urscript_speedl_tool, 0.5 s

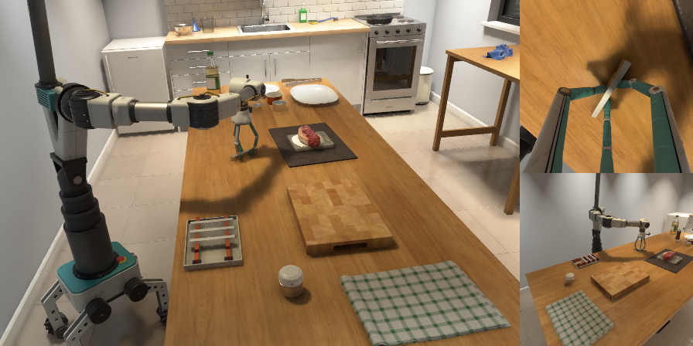R -105 766 1627, -2 100 3, 60 3 -80, 25, tips 0 -5 198, 21 14 199, -21 14 200. Base. Camera 783, -2 47 88, 100 4 0

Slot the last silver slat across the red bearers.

speedl(in_tool([-0.098, 0.102, -0.130, -0.06, 0.00, 0.12]), a=5)
rq_move(241)
set_thumb([0.000, 0.000, 0.000])
set_index([0.000, 0.000, 0.000])
set_middle([0.000, 0.000, 0.000])
set_base([0.000, 0.000, 0.000])
